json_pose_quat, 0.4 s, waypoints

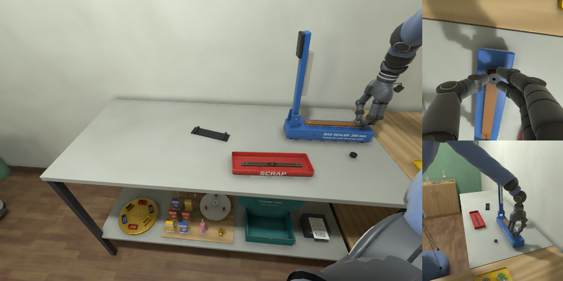R 500 -932 100, 1 0 -100, -89 46 -1, 13, tips 0 -19 176, 15 16 178, -15 18 178. Camera 130 -45 590, 69 -32 -65, -42 -91 -1
{"arm": {"position": [0.500, -0.932, 0.100], "rotation": [0.002, -0.522, 0.853, -0.002], "gripper": 0.013, "thumb": [0.000, -0.019, 0.176], "index": [0.015, 0.016, 0.178], "middle": [-0.015, 0.018, 0.178]}}

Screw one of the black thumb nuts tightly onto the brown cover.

{"arm": {"position": [0.498, -0.933, 0.101], "rotation": [0.001, -0.104, 0.995, -0.001], "gripper": 0.000, "thumb": [0.000, -0.010, 0.173], "index": [0.015, 0.010, 0.176], "middle": [-0.015, 0.012, 0.176]}}
